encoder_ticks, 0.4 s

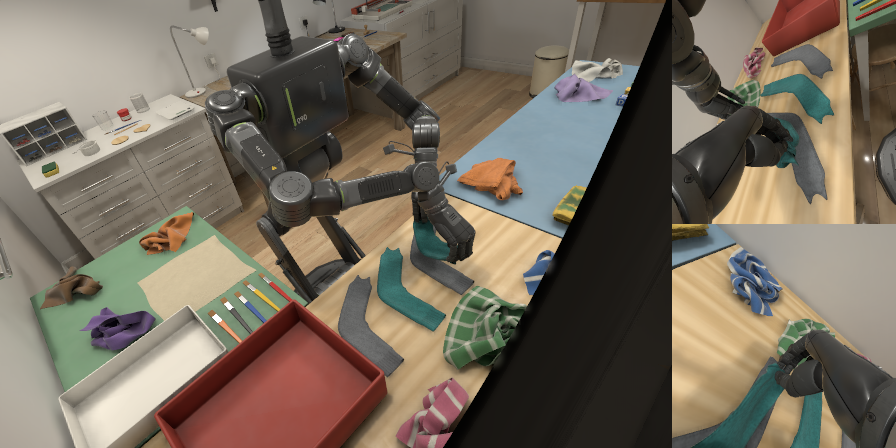R joints 71 13 -88 77 -141 71 -108, 559 0 889, -5 0 -100, 100 0 -5, 0, tips 16 41 123, 21 56 125, 4 56 125, -12 51 122, -27 53 109. L joints 29 30 -43 114 46 -74 -2, 399 61 889, 0 0 -100, -57 82 0, 0, tips 14 -55 119, 23 -59 126, 3 -56 126, -12 -49 122, -28 -51 109. Torso joints 357. Base. Camera 944 -614 1619, -63 44 -64, 67 72 -17
2852,2198,1049,2927,442,2852,824,0,16,41,123,21,56,125,4,56,125,-12,51,122,-27,53,109,2381,2391,1557,3343,2568,1210,2023,0,14,-55,119,23,-59,126,3,-56,126,-12,-49,122,-28,-51,109,357,0,0,2048

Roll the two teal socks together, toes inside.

2851,2351,1044,3020,449,2801,791,1,17,51,119,20,48,122,4,52,124,-12,51,122,-27,52,109,2424,2237,1476,3272,2454,1181,2094,0,20,-77,105,19,-35,115,5,-44,120,-12,-49,122,-27,-52,109,357,0,0,2048
